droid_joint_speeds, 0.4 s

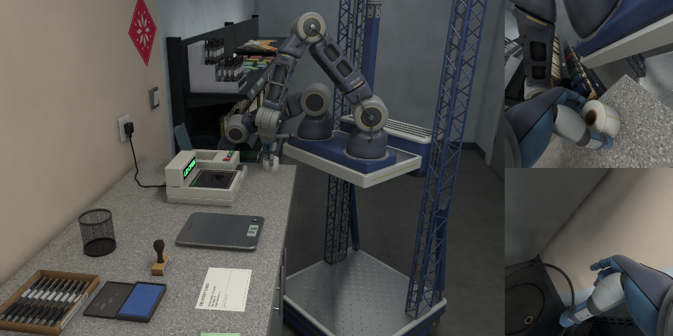R joints 49 108 -14 60 139 33 -150, 533 -551 506, 0 0 -100, 89 -46 0, 60, tips 13 -10 103, 13 89 104, 6 36 62, -9 34 56. L joints -44 34 -23 128 64 55 -159, 460 -96 950, 0 1 -100, 61 79 1, 43, tips 13 -1 105, 13 -77 106, 5 -36 62, -9 -34 55. Torso joints 597. Camera 1392 1084 1522, -54 -75 -37, -81 58 -1

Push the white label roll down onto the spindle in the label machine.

[0.00, 0.00, 0.00, 0.00, 0.00, 0.00, 0.00, 0.25, 0.000, 0.000, 0.000, 0.000, 0.000, 0.000, 0.000, 0.000, 0.000, 0.000, 0.000, 0.000, 0.00, 0.00, 0.00, 0.00, 0.00, 0.00, 0.00, 0.75, 0.003, -0.037, -0.002, 0.002, 0.036, -0.002, 0.000, 0.000, -0.006, 0.000, -0.001, -0.005, 0.000]
